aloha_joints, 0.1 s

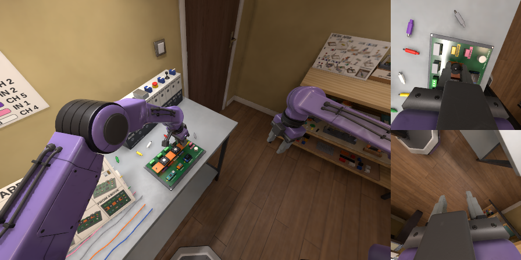R joints 107 71 76 109 -48 -110 -33, 473 -333 1072, 0 0 -100, 97 26 0, 49. L joints 116 -14 12 69 10 -43 -11, 610 43 933, 15 -13 -98, -65 -76 0, 24. Torso joints 829. Base. Camera 129 -4 1544, 68 -3 -74, -5 -100 0
[2.031, -0.247, 0.218, 1.198, 0.173, -0.744, -0.193, 0.26, 1.871, 1.240, 1.329, 1.894, -0.842, -1.922, -0.571, 0.52, 0.829, 0.000, 0.000, 0.000]

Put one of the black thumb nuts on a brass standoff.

[2.033, -0.248, 0.218, 1.203, 0.172, -0.738, -0.194, 0.42, 1.871, 1.240, 1.329, 1.894, -0.841, -1.922, -0.570, 0.52, 0.829, 0.000, 0.000, 0.000]
